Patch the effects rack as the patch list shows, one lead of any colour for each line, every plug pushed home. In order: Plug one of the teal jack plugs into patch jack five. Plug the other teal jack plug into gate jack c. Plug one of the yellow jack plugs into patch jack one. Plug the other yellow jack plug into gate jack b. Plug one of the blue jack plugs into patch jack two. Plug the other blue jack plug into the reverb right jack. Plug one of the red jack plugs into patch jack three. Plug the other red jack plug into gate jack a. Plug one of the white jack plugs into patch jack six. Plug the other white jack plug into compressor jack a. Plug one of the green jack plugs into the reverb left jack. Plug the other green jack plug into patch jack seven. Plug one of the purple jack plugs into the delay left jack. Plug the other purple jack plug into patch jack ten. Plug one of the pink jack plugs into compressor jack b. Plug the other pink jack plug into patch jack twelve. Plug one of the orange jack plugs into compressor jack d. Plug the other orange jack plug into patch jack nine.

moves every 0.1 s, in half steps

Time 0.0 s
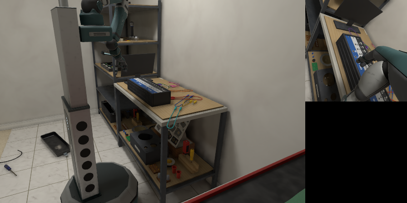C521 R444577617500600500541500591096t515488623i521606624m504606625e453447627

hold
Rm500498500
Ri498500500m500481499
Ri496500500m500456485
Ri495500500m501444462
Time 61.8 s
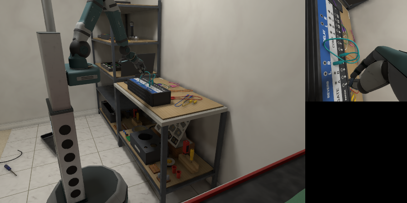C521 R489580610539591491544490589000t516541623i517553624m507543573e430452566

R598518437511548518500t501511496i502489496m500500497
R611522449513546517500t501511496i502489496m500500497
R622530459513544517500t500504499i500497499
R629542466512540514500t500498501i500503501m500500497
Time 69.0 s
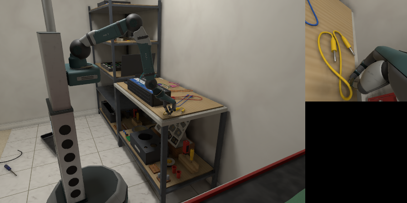C521 R532630547504600502600496499000t515541623i517551624m506543571e478493542

R466506552509500499500t501505499i501496499m500500497
R466502559511500499500t502512495i502489495m500500497
R473500563513500500500t500496501i499504501m500499503
R479500567513502500500t500495502m500500502
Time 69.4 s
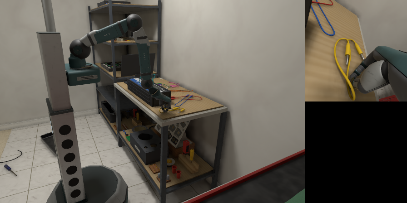C521 R526631559504599509600496499000t515540623i517553624m506543571e478494548

R489500568515502500500t500494502
R496500570515502500500t501496502m500500502
R507502569513502500500t502497501m500500502
R516502568513502500500m500500502
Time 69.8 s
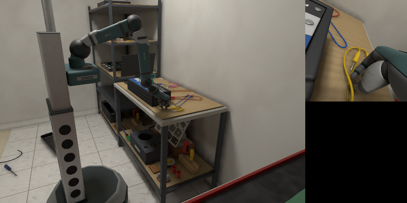C521 R525630573504598519600496497000t511534625i516556625m506543573e477494556

R524504569513502500500t508501501
R532504563513504500500t502502499
R540502557513506498500t503503499
R545500550513506498500t502504499i500501501
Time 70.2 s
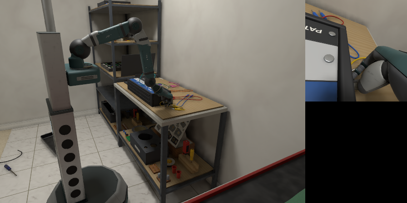C521 R532631585505596527600496494000t515536625i516555625m506543574e477497562

R538488531509506499500
R525472512t500494500i499509501
R509452490496496499500t500490500i499513500
R496440473487490500500i499509500
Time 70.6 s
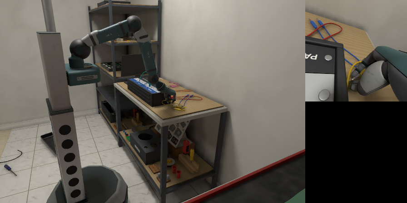C521 R536624587506596527600496494008t515531624i515565626m506543574e476495563

R496438455479484500500
R501446439473482498500t500498500
R512464424472480497500i500499500
R519480414469478498500
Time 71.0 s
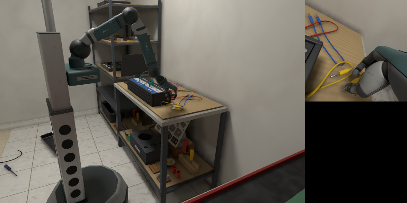C521 R537615573505599510600494508012t515528624i515566626m506543574e472484556

R521490408467478498500
R522490412469478498500
R515494442479486500500
R506498475
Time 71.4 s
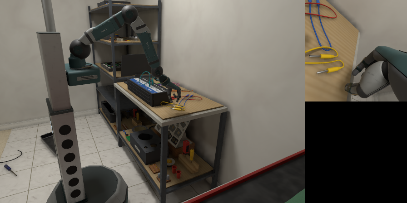C521 R541613559505600493598496521012t515527624i515566626m506543574e472483549

hold
hold
R500498515486478491500t500498500i500502500
R502496534471458484500
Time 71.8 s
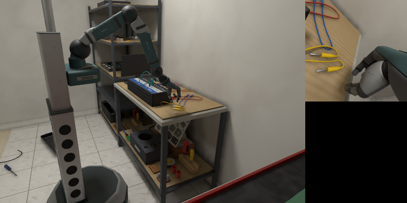C521 R541613560510599487595494531013t515527624i515567626m506543574e472483549

R502496551464446480500
R503496558465446478500
R501498555465448478500
R502506547467452479500
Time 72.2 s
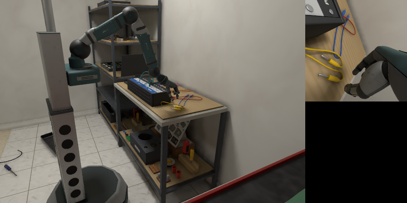C521 R543612570532590471576494565015t515526624i515568626m506543574e472484556

R505532529474466483500
R511554512484482491500
R508544502493492496500
R504518501
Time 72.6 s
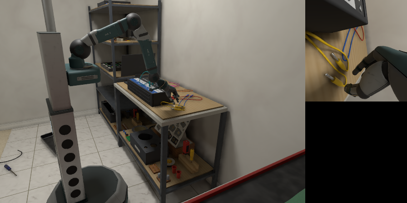C521 R545620572542584466567496574015t515525624i515568626m506543574e475492559

hold
hold
R511516493502502501500
R521530488502504501500
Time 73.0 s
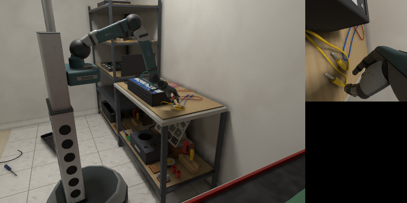C521 R546622571542584466568496574015t515525624i515568626m506543574e476493559

R521538486500504500500
R517538487500502500500
R509536490500502500500
R504530493
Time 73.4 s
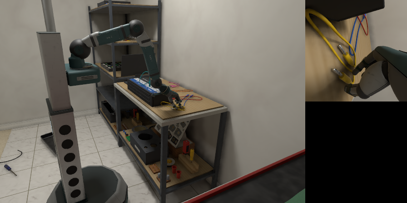C521 R549629569541584465569496572015t515525624i515568626m506543574e479501558

R501518496
hold
hold
hold
R500502500t500504499i500496499
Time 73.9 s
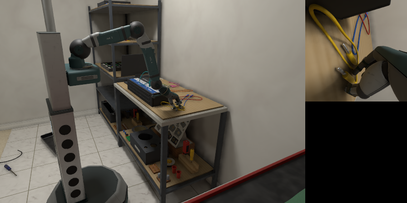C521 R549631569541584465569496572015t515526624i515568626m506543574e480503558

Rt501508498i501492498m500500498
R500502500t500505500i500494500m500500501
Rm500500501
Rt500501501i500498501
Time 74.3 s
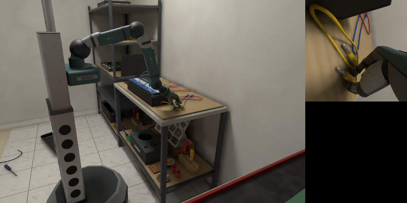C521 R549631569541584465569496572006t515531624i516561626m507543574e480503558

Rt500502500i501495500
Rt500503500i501494500
Rt500502500i500499499
Rt500505499i500494498m500500499
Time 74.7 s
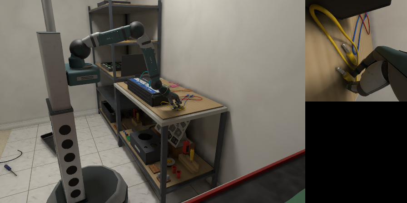C521 R549631569541584465569496572005t515532624i516559626m506543574e480503558

Rt501510497i501489496m500500497
Rt501514495i502485495
Ri502487495m500500497
Rt501510497i501491497m500500497
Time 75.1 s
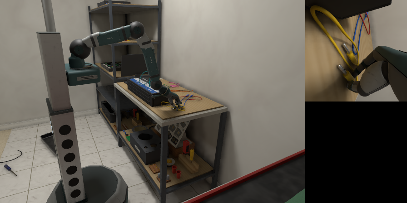C521 R549631569541584465569496572002t515533624i516557625m507543571e480503558

Rt501506499i501494498m500500497
Rm500500497
Rm500500497
R501500498502502501500m500500497
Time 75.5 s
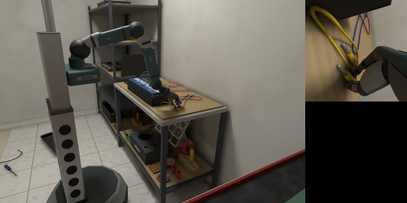C521 R549631569541584465569496572003t515533624i516558625m507544567e480503558

R503500497508510507500
R508500494517520514500m500501498
R510500495522526517500
R510500495522526517500i501492498m500501498
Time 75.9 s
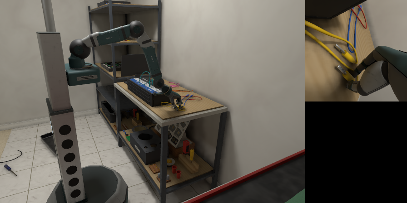C521 R550631568528591471579495561004t515533624i516558625m507545565e480502556

R510500495522526516500t501508497i502491497
R510500495520528515500t502510497i502490497m500500498
R511500493521530513500t502512496i502489496
R511500491522530511500t502514496i501489496
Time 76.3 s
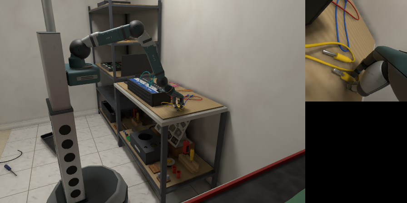C521 R551631568515597479588496546004t515532624i517557625m507545563e480501555

R509500492522530509500t502515495i501487495
R507500492523530507500
R507502492521530507500
R507502490521530507500
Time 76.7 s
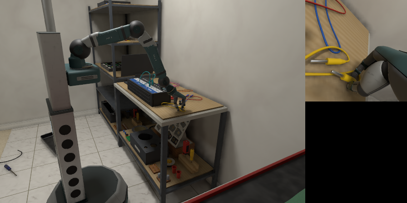C521 R552631567506600494597496523003t514533624i516557625m507545563e481502553

R507502490522530505500
R506502489522532503500
R506502489523532501500
R506504489523530501500
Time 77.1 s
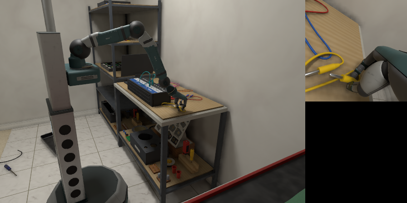C521 R554630566504599509600495501004t514532624i516556625m507545563e481502552

R506504487523530499500t505515496i502489496
R504504487523530499500t505516495
R502502488524530497500
R501502490525530495500
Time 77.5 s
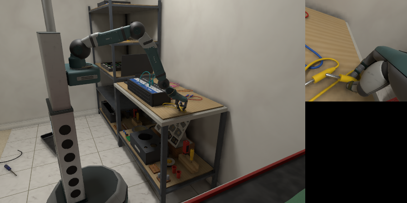C521 R555631565509597525598496479003t515532624i516557625m507545563e481503550

R501504492525528493500
R500504494525528493500t503513496i501490497
R498504493526526491500t503515495i501489496
R498504493526526490500
